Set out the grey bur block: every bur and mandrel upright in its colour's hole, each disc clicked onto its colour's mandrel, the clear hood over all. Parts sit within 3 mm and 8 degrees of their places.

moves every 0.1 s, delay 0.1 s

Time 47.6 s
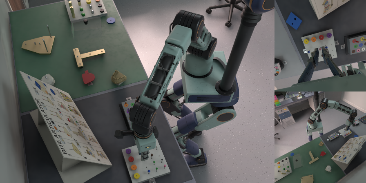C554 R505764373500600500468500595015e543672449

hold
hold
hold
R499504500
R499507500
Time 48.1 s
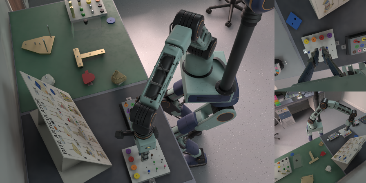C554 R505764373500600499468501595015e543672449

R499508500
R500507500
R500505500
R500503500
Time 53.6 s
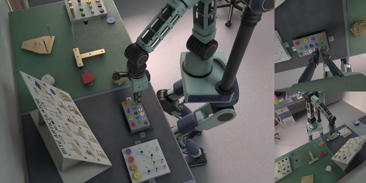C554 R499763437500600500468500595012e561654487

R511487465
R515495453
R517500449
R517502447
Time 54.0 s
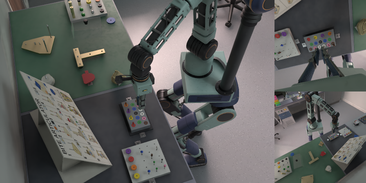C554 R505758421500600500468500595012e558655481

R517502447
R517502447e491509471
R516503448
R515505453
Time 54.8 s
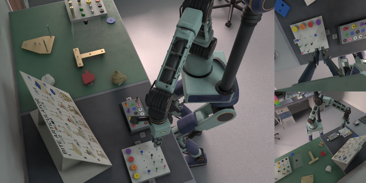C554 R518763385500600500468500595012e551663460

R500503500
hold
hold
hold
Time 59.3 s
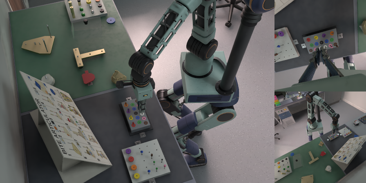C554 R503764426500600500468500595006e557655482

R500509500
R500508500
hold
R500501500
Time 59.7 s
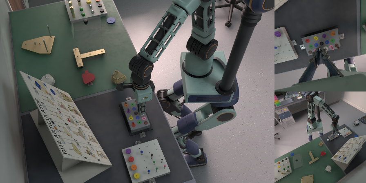C554 R503768426500600500468500595006e556656481

hold
hold
R500500500500500500506
hold
hold
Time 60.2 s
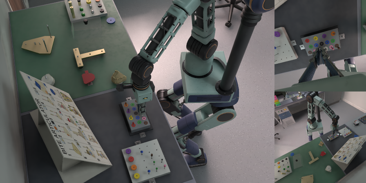C554 R503768426500600500468500595012e556656481

hold
R500493500
R500482500
R502476493
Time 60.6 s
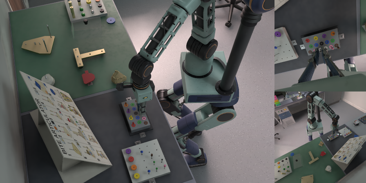C554 R503765426500600500468500595012e557655482

R506477480
R511484466500500500503
R514494455
R515501450
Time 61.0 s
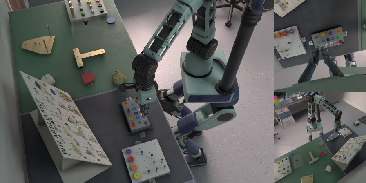C554 R508757412500600500468500595015e556656478

R516503447
R517502447499500499500
R517502448e493512469
R516502448
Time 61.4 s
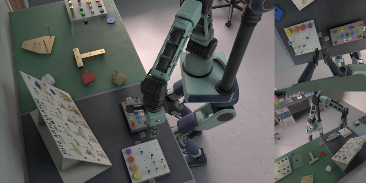C554 R516758389501600500468500595015e552661464

R516502449
R515504452
R513506459
R510509469
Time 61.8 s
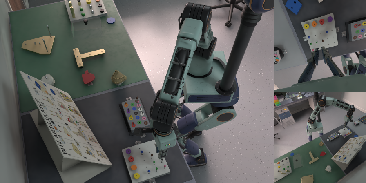C554 R523760369501600500468500595015e550669450

R505512484
R501511495
R500505499
R500501500499500500500
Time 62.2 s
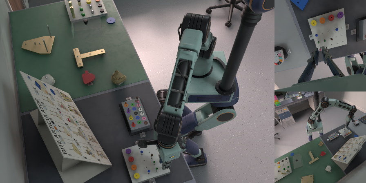C554 R525764364501600500468500595015e549672446

hold
hold
R500503500
R500506500
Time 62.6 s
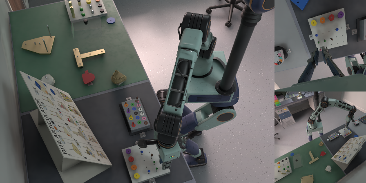C554 R525764365501600499468501595015e549672446

R500508500500500501500
R500507500
R500505500
R500503500
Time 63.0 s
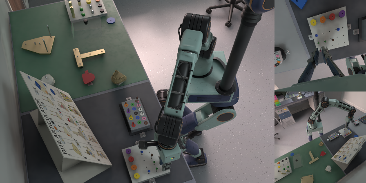C554 R525767364500600499468501595015e549672446

hold
hold
R500500500500500500491
hold
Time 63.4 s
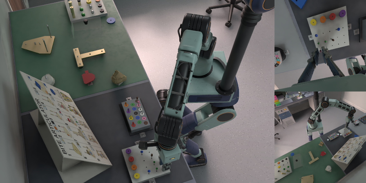C554 R525768365500600499468501595014e549672446

hold
hold
hold
R500500500500500500497
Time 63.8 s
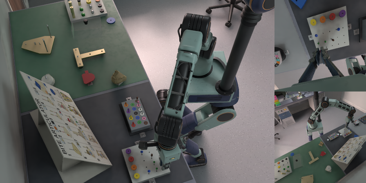C554 R525768365500600499468501595007e549672446

R500498500
R500492500
R500483500
R500472500
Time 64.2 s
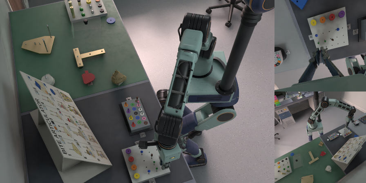C554 R525764365500600499468501595007e549671446

R499465503
R495468516
R490476530
R486486542
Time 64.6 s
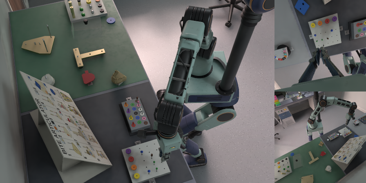C554 R522751371500600499468501595007e551666454

R485495547
R484500549
R485500548
R484500549
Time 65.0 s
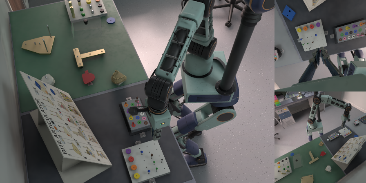C554 R515750392500600498468501595007e554659469

R485499549
R484500549
R485501547
R488509537502500500500
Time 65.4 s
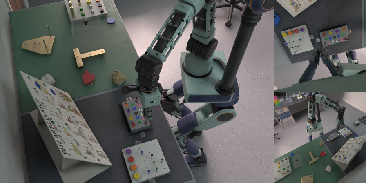C554 R507750413500600498468501595007e559655481

R492517524
R496519512
R498515504
R500508500
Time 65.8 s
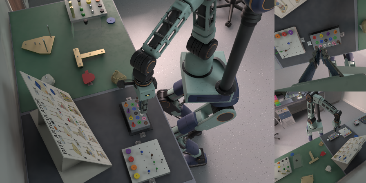C554 R505757420500600500468500595007e558655482

hold
hold
hold
R500505500
R501509500499500499500
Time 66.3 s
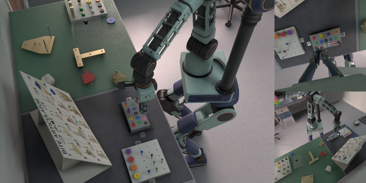C554 R505758420500600500468500595007e558655482

R501511500
R500510500
R500510499
R500510500
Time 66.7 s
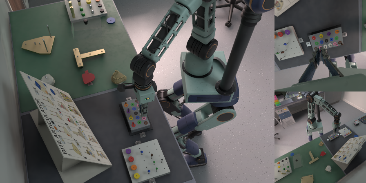C554 R505762420501600499468501595007e556655480

R500509500
R500508500
hold
hold
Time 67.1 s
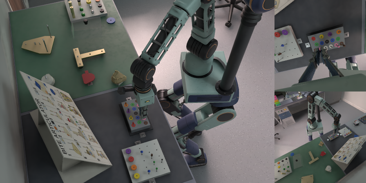C554 R505766420501600499468501595007e556656479

hold
R500500500500500500505
hold
hold
hold
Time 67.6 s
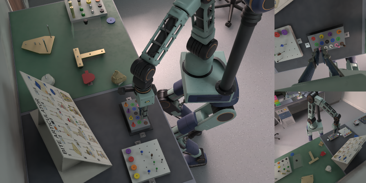C554 R505766420501600499468501595012e556656479

R500495500
R500486500
R501480493
R502481481
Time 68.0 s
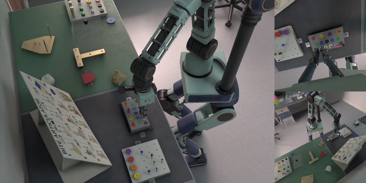C554 R505762420500600499468501595012e557655480

R504488468500500500503
R505496458500500500503
R506501453
R506503451
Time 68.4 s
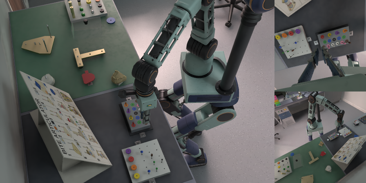C554 R508758405501600499468501595015e552658472

R507503452
R507503453e493514469
R506504458499500501500
R505508465
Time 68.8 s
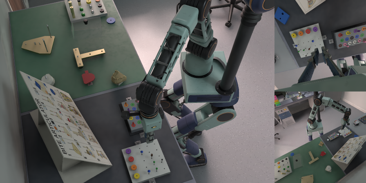C554 R511759384501600500468501595015e549665458

R502511477
R501512489
R500509497
R500504499
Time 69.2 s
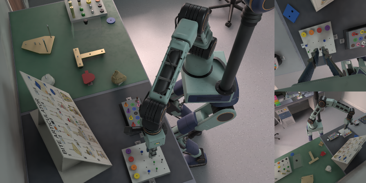C554 R513764376500600499468501595015e547668453

hold
hold
hold
R500503501
R500506501
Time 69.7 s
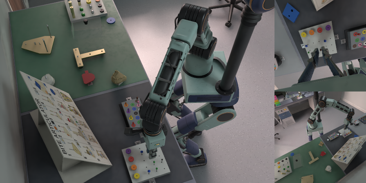C554 R513764375500600499468501595015e547668453

R500507501
R499507500
R499505500
hold
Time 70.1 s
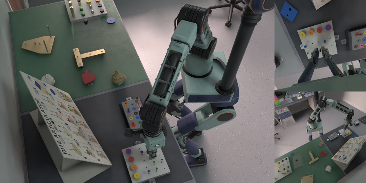C554 R512767375500600499468501595015e547669452

hold
R500500500500500499485
hold
hold
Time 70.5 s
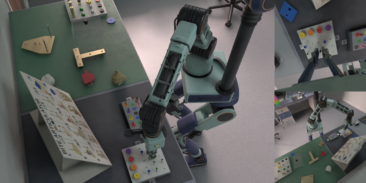C554 R512768376501600499468501595012e546669452

hold
hold
hold
R500499500
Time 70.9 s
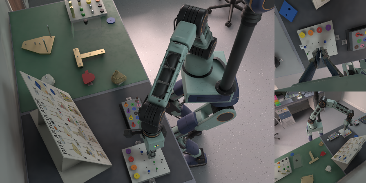C554 R512768376501600499468501595006e546669452

R500492500
R500482500
R500470500
R500463503
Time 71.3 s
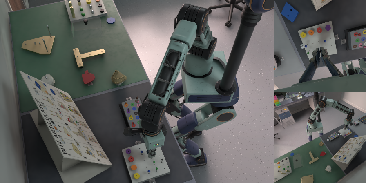C554 R512762376501600499468501595006e547667454

R498467519501500500500
R496477536
R495488547
R494496551
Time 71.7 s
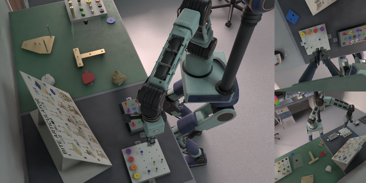C554 R511750386500600499468501595006e551661465

R494500553
R494502552
R496509542
R497516530
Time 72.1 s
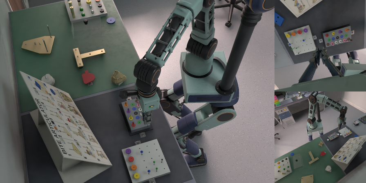C554 R508750408500600498468502595006e557656479

R498518515
R499515504
R500509500
hold
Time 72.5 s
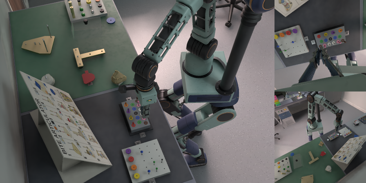C554 R507757414501600500468501595006e557656479

hold
R500505500
R500510501
R500511501
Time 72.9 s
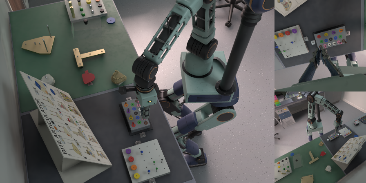C554 R507759414500600499468501595006e556656478

R500510500
R500510500
R500510500
R500509500
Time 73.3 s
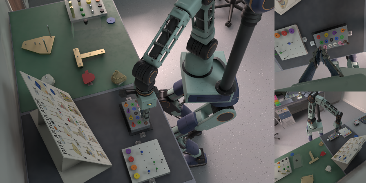C554 R507763414500600500468501595006e555656477

R500508500
R500504500
hold
hold
